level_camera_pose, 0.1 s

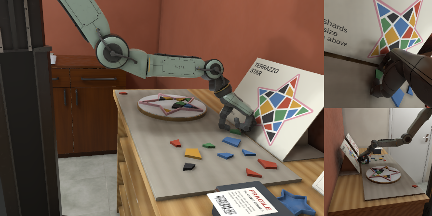R 307 394 891, 0 100 0, 99 0 -15, 22, tips 22 27 129, 23 85 131, 8 52 90, -13 48 80. Base. Camera 409, 2 34 94, 100 -7 0
R577599473500600500599500485022t500500500i500500500m500500500r500500500 B500500500

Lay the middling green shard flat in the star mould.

R577599473500600500599500485017t500505500i500495500m500500499r500501499
